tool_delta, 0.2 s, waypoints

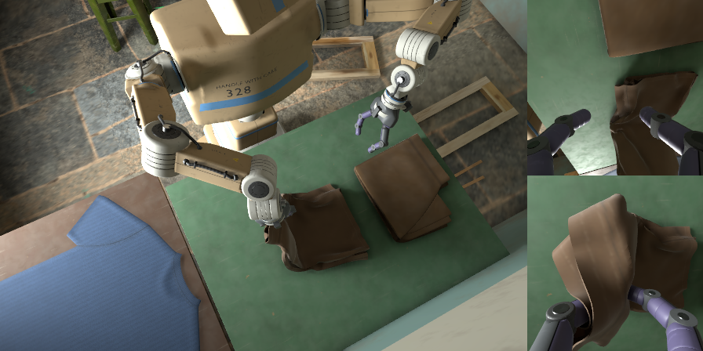R 49 967 210, 16 98 8, 92 -18 36, 2, tips 0 -2 143, 0 17 144. L 312 960 446, -23 92 -31, 39 -20 -90, 53, tips 0 35 146, 0 -34 147. Base. Camera 1159, 1 94 33, 100 -1 0

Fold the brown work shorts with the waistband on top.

R500525503500500500498t500517489i500470485 L499500500501501500501t500501500i500500500 B500500500
